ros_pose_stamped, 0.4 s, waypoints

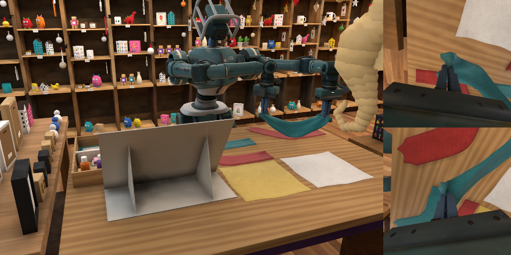R 425 99 155, 0 -1 -100, 83 55 -1, 3. L 562 332 153, -1 -1 -100, -1 -100 1, 4. Base. Camera 1632 -662 560, -90 30 -33, 32 95 -1
right_pose: {position: {x: 0.4253, y: 0.0994, z: 0.1550}, orientation: {x: 0.473, y: 0.881, z: -0.004, w: 0.000}}
right_gripper: {position: 0.0030}
left_pose: {position: {x: 0.5619, y: 0.3316, z: 0.1533}, orientation: {x: 1.000, y: -0.006, z: -0.003, w: 0.003}}
left_gripper: {position: 0.0043}
base: {forward: 0.0000, left: 0.0000, turn_left: 0.000}

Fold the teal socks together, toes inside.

right_pose: {position: {x: 0.4165, y: 0.0274, z: 0.1584}, orientation: {x: 0.472, y: 0.881, z: -0.006, w: -0.001}}
right_gripper: {position: 0.0000}
left_pose: {position: {x: 0.5514, y: 0.2598, z: 0.1563}, orientation: {x: 1.000, y: -0.007, z: -0.004, w: 0.003}}
left_gripper: {position: 0.0062}
base: {forward: 0.0000, left: -0.0001, turn_left: 0.000}
